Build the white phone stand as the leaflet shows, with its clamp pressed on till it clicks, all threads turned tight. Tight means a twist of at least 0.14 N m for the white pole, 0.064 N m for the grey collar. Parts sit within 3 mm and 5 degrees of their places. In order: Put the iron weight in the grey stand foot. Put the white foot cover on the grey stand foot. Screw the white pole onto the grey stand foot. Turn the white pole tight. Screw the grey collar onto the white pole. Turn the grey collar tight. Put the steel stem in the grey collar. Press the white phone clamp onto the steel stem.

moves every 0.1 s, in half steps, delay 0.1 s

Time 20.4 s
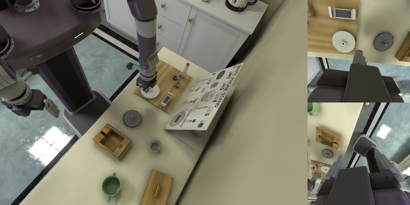C563 R412654312500600500400500498094e397531330 L505694365500600500439501421000e489569378

hold
hold
L505512516500498500540
L513528530500498500540
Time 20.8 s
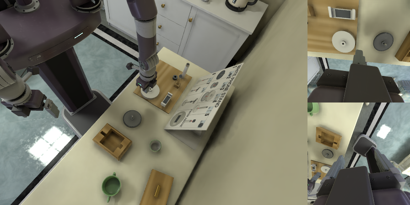C563 R412654312500600500400500498094e397531330 L505695366500600500439501420015e490570379

L522548548500498500540
L527562559500498500540
L527564559499496498500
L523558550499496498500
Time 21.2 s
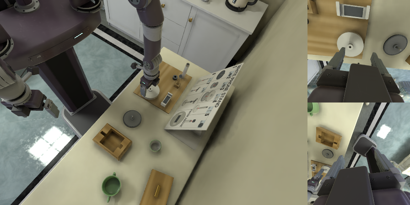C563 R412654312500600500400500498094e397531330 L510707377500600500441500419081e498581384

L515544533
L508530519
L503514508
hold
